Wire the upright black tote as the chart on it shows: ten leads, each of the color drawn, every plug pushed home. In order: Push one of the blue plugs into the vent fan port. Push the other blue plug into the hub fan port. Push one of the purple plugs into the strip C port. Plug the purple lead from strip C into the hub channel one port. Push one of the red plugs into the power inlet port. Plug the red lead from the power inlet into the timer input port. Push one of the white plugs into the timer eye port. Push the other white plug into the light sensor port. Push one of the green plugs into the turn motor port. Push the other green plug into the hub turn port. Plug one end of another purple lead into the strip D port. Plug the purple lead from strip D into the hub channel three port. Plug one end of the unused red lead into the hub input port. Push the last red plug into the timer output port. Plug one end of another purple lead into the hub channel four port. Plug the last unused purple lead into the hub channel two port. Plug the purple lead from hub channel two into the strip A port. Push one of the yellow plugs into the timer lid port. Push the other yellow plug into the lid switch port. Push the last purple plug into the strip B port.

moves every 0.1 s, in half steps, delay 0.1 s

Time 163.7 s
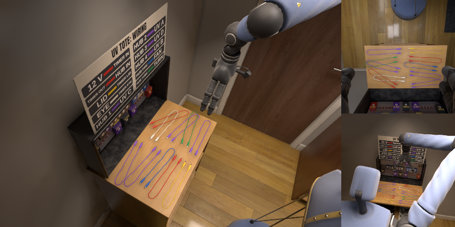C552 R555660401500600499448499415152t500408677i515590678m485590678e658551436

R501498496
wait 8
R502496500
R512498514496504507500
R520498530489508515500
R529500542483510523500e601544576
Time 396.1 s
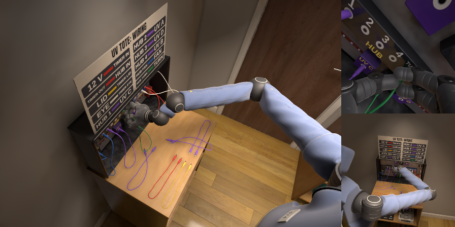C552 R456737431432556547504439579000t500490658i515502658m485507659e618689439

R494496501t500511494i500497498
R498496500t500505496i500502499m500498498
R500496498t500495499i500512501m500507500
R501494496t500489501i500515501m500512501
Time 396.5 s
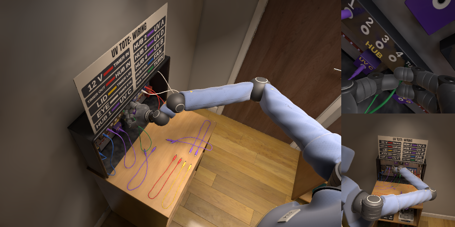C552 R456737431432556547504438579000t500490658i515503658m485508659e619689440

R508494492t500487502i500515502m500513502
R517494487t500491501
R530488478t500497499m500503500
R540478471e528530495
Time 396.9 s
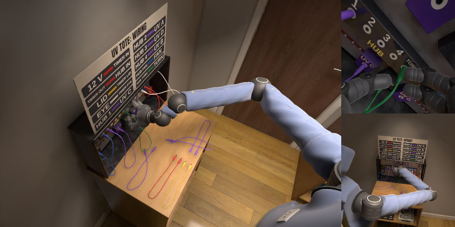C552 R459737429431555547504438579019t500478659i515519660m485520660e620689440

R550468467507490494500t500501500e537520499
R553468464517474485500e540468513
R546468470527458477500e548432525
R539474474533446469500e545428524
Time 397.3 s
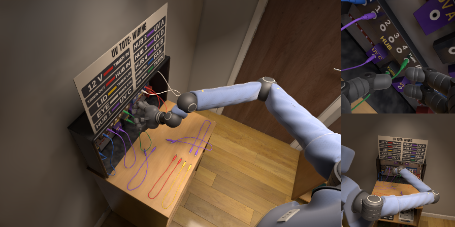C552 R469731423429556543490432573019t500478659i515520660m485520660e627689441

R532480478537440468500e544438518
R527484477539436468500
R525488475539436468500
R521490476540436469500
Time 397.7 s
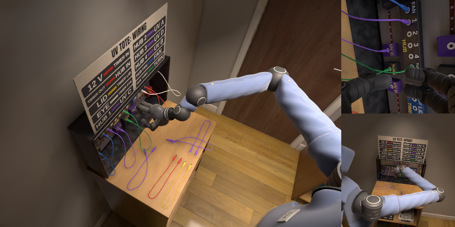C552 R476728418427562528449423537019t500478659i515520660m485520660e636676445

R518496473540436471500
R514498472540436471500e502458508
R510500473541436473500e488454503
R508504473541436473500e483454504
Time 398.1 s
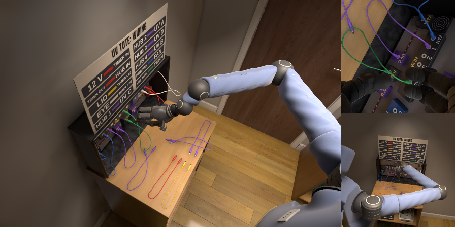C552 R480728412431570515428432485019t500478659i515520660m485520660e637667446

R508506473541436473500
R506506474541436473500
R503506472538436472500
R501508473538436472500
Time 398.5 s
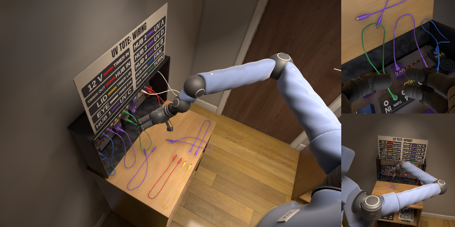C552 R481730407439579507438458434019t500478659i515520660m485520660e632658447

R501508473538436472500e439452495
R501508473538436472500e434452490
R501508471536436472500e431454486
R499510471536436470500e423454482
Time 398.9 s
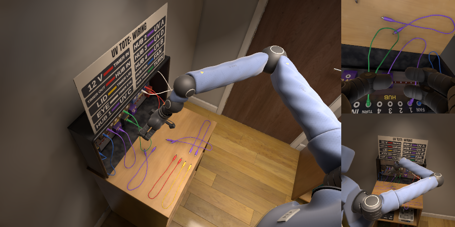C552 R482733401453588505473491404019t500478659i515520660m485520660e619648445

R499510471535436468500e418450477
R501508469533436469500e412448470
R501510469533436467500e407456465
R501510469533436465500e399458457
